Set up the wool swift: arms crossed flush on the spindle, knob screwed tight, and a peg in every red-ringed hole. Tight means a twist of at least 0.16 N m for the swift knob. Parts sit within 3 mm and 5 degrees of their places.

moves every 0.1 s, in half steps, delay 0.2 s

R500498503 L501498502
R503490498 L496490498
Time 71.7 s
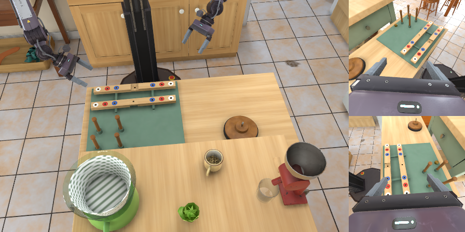C555 R393756488574567491498488401110e329646541 L515753530447565445435511576110e572654618

R510474490500502500500 L487476493
R518454481501504502500 L473458486498500501500
R523438471502504503500 L463442479
R528424465502506503500 L456428474500500503500
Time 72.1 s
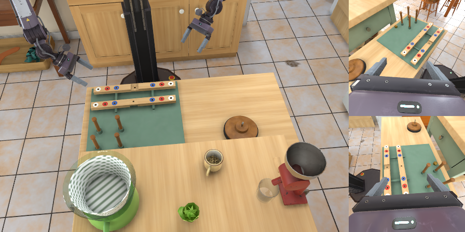C555 R395750485573567490497488401110e328644542 L512748528447565445435511575110e573652618

R531416462504506502500 L453420471
R532412459504506502500 L449418472500498503500
R534412460503506500500 L448416470
R533416461501506502500 L449418469
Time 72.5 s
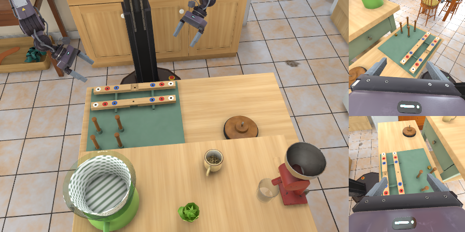C555 R401735478572569488493490401110e327640543 L503733522446564445435511575110e573650617

R531420462502506503500 L455424472498500501500
R528430468504506502500 L460434476498500504500
R524442476503504500500 L468446482
R518458483501502502500 L477460487
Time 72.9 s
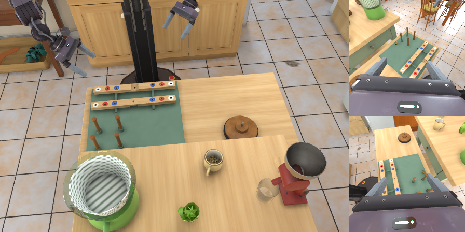C555 R408717468570570486488492401110e327637542 L492716515446563444434510575110e573651614

R510470490 L484472492
R505484496500502500500 L490486497
hold
L501498502
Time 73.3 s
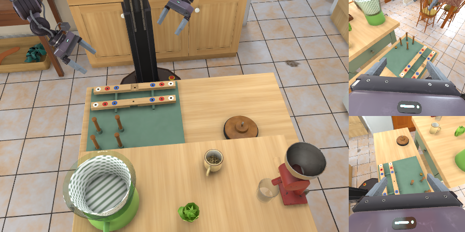C555 R411709465569571486487494401110e329635540 L487708512445562444434510575110e573654610

hold
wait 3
R501496504 L499498506
hold
L501500504
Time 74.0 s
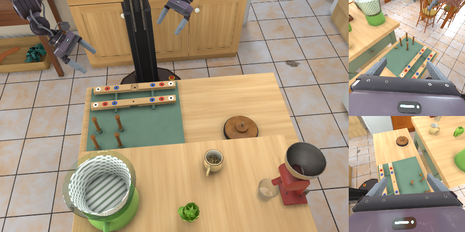C555 R411709464569571486486494401110e329635540 L487708512445562444434510575110e573654609

hold
hold
B500500499
B500501491
B501502477
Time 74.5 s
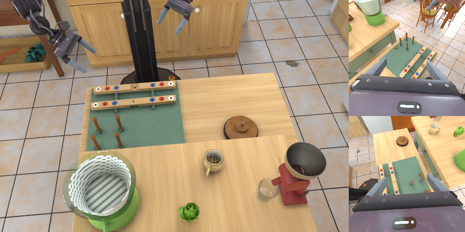C555 R411709465569571486486494401110e329635540 L487708513445562444434510575110e573654609

B502504462
R500500503 L500498503 B503505449
B503506439
B503506433
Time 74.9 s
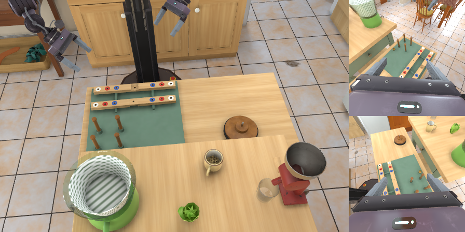C555 R403708467568571481480494402110e325635547 L482708510442562447439510579110e574654601

B504507431
B504507432
B503506435
B502505443
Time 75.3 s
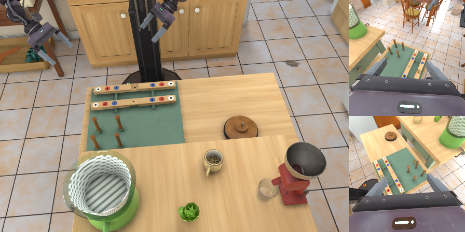C555 R378709477563571468460494408110e318635571 L464708503432562460456510589110e572654574

B502504454
B502503467
B501502481
hold
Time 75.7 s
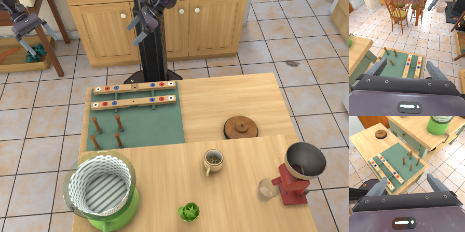C555 R358709490556571457445494417110e316635593 L447708500426562473473510596110e566654551

hold
hold
hold
hold
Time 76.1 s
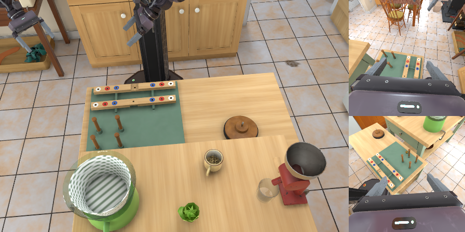C555 R355709493555571455442494419110e316635597 L444708500426562475476510597110e565654547

hold
R501502502 L501504502
R501510502e501514494 L501512502e498516497
R502520503e501524494 L502520503e499526498
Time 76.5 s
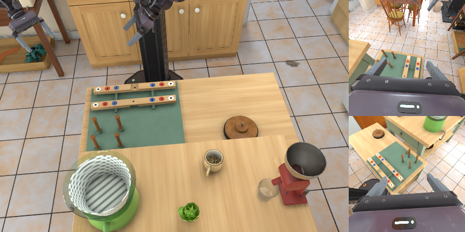C555 R354709493555571455442494419110e316635597 L444708500426562475476510597110e565654547

R502528503e499534496 L502528503e499534498
R501536502e501538494 L501536502e499540498
R501546502e499542493 L501544502e496544498
R501546502e501542492 L501546502e497544500
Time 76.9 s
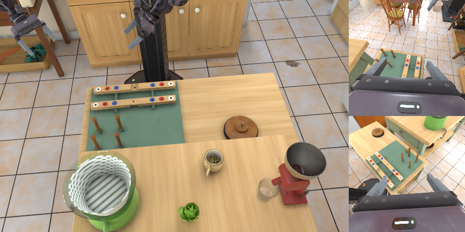C555 R355714493555571455442494419110e316640597 L444714500426562475476510597110e565658547

R502540503e501538494 L501542502e499540498
R502532503e499534496 L502534503e499538498
R502532503e499536496 L502534503e499540498
R502536503e501540494 L502536503e498542497
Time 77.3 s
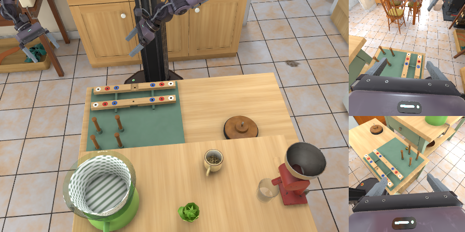C555 R355724493555571455442494419110e316648597 L444724500426562475476510597110e564667547

R501540502e501542494 L501540502e498544497
R501538502e501542494 L501538502e499542498
R501534502e501540494 L503534500e499540498
R501536502e501540494 L502538503e499542498
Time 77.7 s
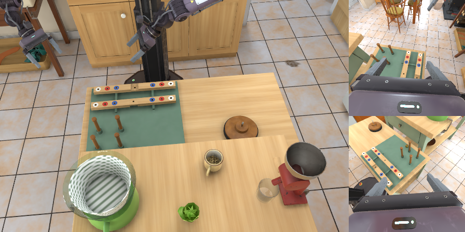C555 R355733493555571455442494419110e316657597 L444732500426562475476510597110e565676547

R502540503e501542494 L502542503e498544497
R502538503e501542494 L501540502e498544497
R501540502e501542494 L501538502e498544497
R501542502e501544494 L501540502e499546498
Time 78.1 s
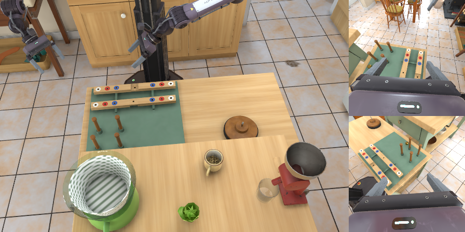C555 R355742493555571455442494419110e316666597 L444741500426562475476510597110e565685547

R501540502e501544494 L501542502e499546498
R501538502e502542496 L501540502e499544498
R501538502e501542494 L501538502e499542498
R501538502e501540494 L501538502e499540498
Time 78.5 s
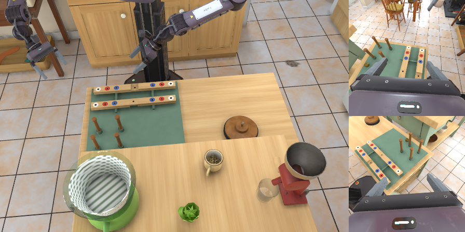C555 R355751493555571455442494419110e316675597 L444751500426562475476510597110e565694547

R501534502e500536497 L502534503e499538498
R501536502e500538497 L502536503e499542498
R502540503e500544497 L501542502e499546498
R502538503e500544497 L501540502e498544497
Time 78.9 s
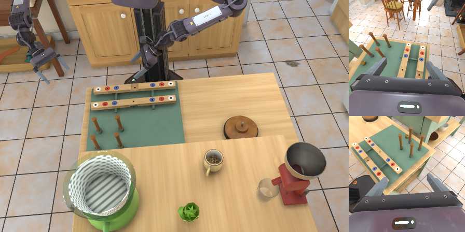C555 R354760492555571455442494419110e316684597 L444759500426562475476510597110e565703547

R501536502e500542497 L501536502e499542498
R501532502e500538497 L501532502e499540498
R501524502e500534497 L501524502e500534497
R501514502e500522497 L501514502e500522497
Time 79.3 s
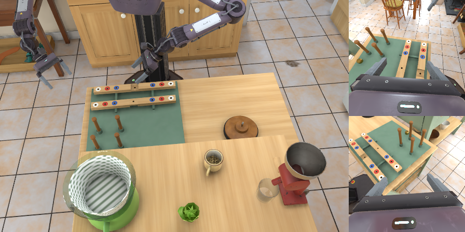C555 R355769493555571455442494419110e316693597 L444768500426562475476510597110e565712547

R501504502 L501506502e499510498
hold
hold
hold
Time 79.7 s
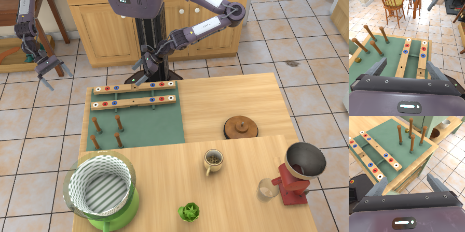C555 R355771493555571455442494419110e316698597 L444770500426562475476510597110e565717547

hold
L507514509502502499460
L513532520504506499460
L521550532504510499460
L527562540506512498500
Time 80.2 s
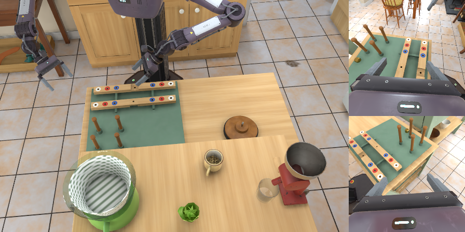C555 R355772493555571455442494419110e316698597 L444772501426563476477509597110e565717547

L529568543507512499470
L529570543507512499500
L526562538506510498500
L519548531506508498500
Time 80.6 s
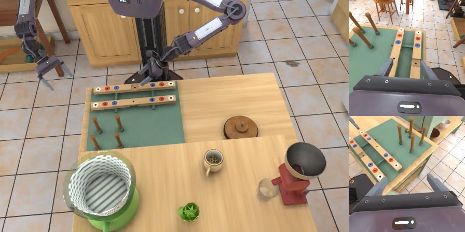C555 R355772493555571455442494419110e316698597 L449785509425564485485505599067e566716550

L513532523504506499500
L508520514503504500500
L506510508502502499500
hold
